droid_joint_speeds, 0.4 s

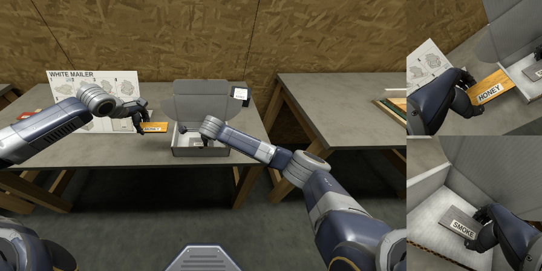R joints 14 61 -78 77 26 -75 63, 583 -11 21, 0 0 -100, 100 -1 0, 52, tips 16 14 124, 21 80 125, 4 81 125, -12 81 122, -27 77 109. L joints 59 88 -87 95 68 -60 43, 564 245 146, 0 -11 -99, -100 0 0, 52, tips 15 -11 124, 21 -78 125, 4 -78 125, -13 -78 122, -28 -75 109. Torso joints 529. Base. Head 0 48. Camera 113 1 589, 67 0 -74, 0 -100 0

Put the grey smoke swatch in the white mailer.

[0.01, -0.01, 0.00, 0.00, 0.00, 0.01, -0.01, 0.61, 0.000, 0.000, 0.000, 0.000, 0.000, 0.000, 0.000, 0.000, 0.000, 0.000, 0.000, 0.000, 0.000, 0.000, 0.000, 0.00, 0.00, 0.00, 0.00, 0.00, 0.00, 0.00, 0.62, 0.000, 0.000, 0.000, 0.000, 0.000, 0.000, 0.000, 0.000, 0.000, 0.000, 0.000, 0.000, 0.000, 0.000, 0.000, 0.000, 0.000, 0.000, 0.000, 0.00, 0.00]
